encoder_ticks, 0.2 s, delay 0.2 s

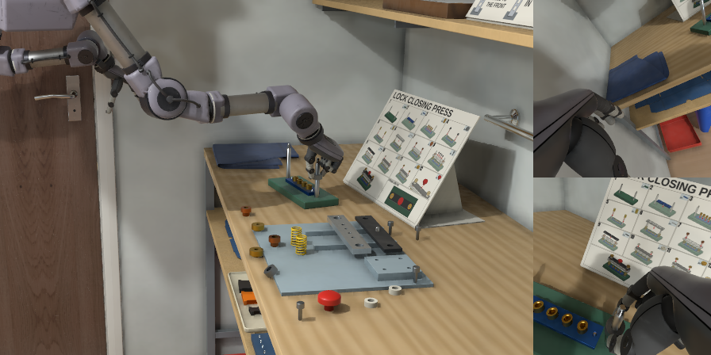R joints 27 8 64 27 -55 2, 635 -274 85, 1 36 -93, 100 -7 -2, 11, tips 15 28 124, 22 63 126, 5 45 63, -12 43 56, -28 40 51. L joints -34 33 137 11 -63 26, 320 340 175, 0 0 -100, -100 0 0, 96, tips 15 12 123, 26 -105 124, 5 -106 125, -16 -106 122, -40 -102 103. Torso joints 605. Base. Camera -332 -1855 589, 44 86 -27, 89 -46 1
2355,2137,2779,2356,1422,2068,11,15,28,124,22,63,126,5,45,63,-12,43,56,-28,40,51,1662,2421,3605,2177,1326,2346,96,15,12,123,26,-105,124,5,-106,125,-16,-106,122,-40,-102,103,605,0,0,2048

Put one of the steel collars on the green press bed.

2386,2131,2633,2392,1525,1998,0,17,39,122,21,52,122,5,45,63,-12,43,56,-28,40,51,1662,2421,3605,2177,1325,2346,96,15,12,123,26,-105,124,5,-106,125,-16,-106,122,-40,-102,103,605,0,0,2048
